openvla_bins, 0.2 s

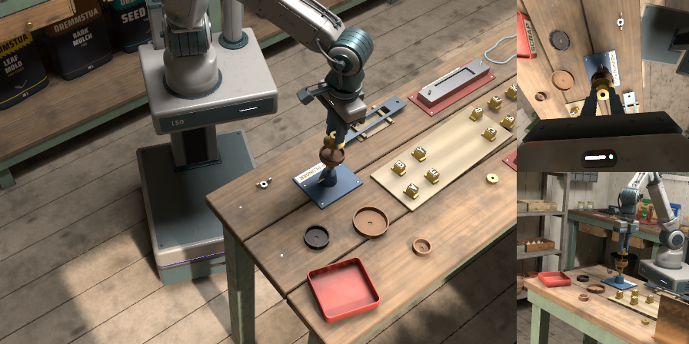R 166 -82 1217, -1 63 78, -48 -69 54, 21. Camera 1890, 0 -62 -78

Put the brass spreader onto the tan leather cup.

128 132 132 128 128 128 0
